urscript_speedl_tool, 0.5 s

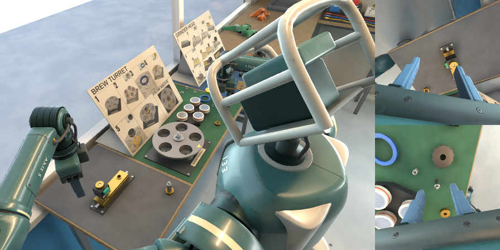R 156 700 970, 1 100 0, 98 -1 -21, 45. L -282 554 411, 0 100 1, -43 -1 90, 63. Base. Camera 761, 0 66 75, 100 0 0

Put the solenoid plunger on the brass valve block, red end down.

speedl(in_tool([0.000, 0.000, 0.058, 0.00, 0.00, 0.00]), a=5) # right
rq_move(236) # right
speedl(in_tool([0.113, -0.145, 0.049, -0.01, 0.00, -1.38]), a=5) # left
rq_move(144) # left
set_base([0.000, 0.000, 0.000])
